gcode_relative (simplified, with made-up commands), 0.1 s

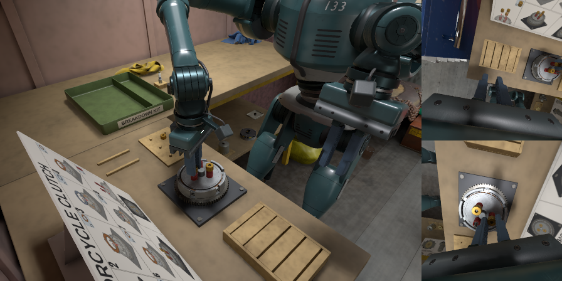R 496 -7 93, 0 -1 -100, 92 39 0, 18. L 405 257 218, 26 0 -97, 1 -100 0, 18. Base. Camera 784 379 515, -54 -61 -58, -74 67 -1

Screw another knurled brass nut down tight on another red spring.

T1 G91 G1 X0.0 Y0.0 Z0.0 A-0.2 B0.0 C-0.2 S0.4
